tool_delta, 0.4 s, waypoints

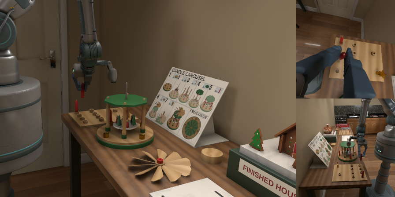R -293 323 1389, -24 78 57, 93 2 37, 13. Base. Camera 481, 1 25 97, 100 -5 0

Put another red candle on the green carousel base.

R433500368499501508497 B500500500
